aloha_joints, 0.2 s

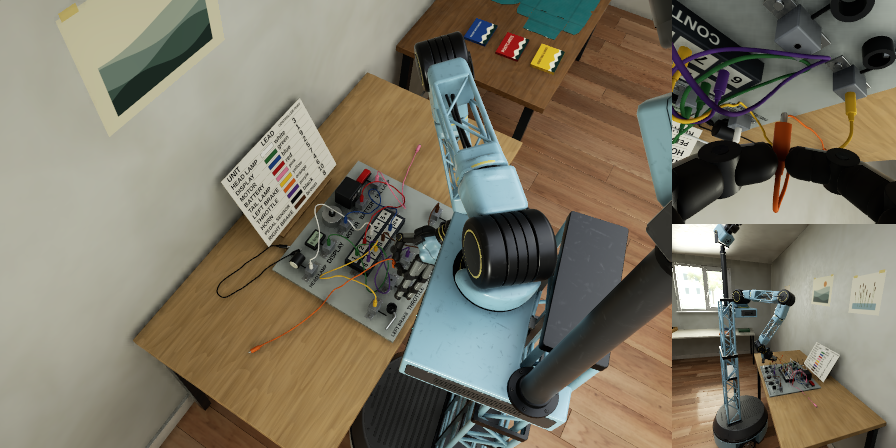R joints 59 86 -14 125 -72 -63 -130, 290 -220 149, 60 34 -72, -56 83 -7, 4, tips 0 -17 159, 30 99 175, 0 11 160, -30 108 170. Torso joints 941. Base. Camera 168 583 1657, 19 -49 -85, -93 -38 0
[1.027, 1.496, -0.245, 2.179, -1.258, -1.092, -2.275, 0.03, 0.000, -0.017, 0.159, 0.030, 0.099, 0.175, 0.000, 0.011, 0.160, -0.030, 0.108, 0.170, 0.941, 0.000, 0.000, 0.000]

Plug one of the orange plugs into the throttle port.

[1.061, 1.587, -0.246, 2.075, -1.310, -1.102, -2.269, 0.00, 0.000, 0.000, 0.148, 0.030, 0.099, 0.175, 0.000, -0.014, 0.143, -0.030, 0.109, 0.170, 0.940, 0.000, 0.000, 0.000]
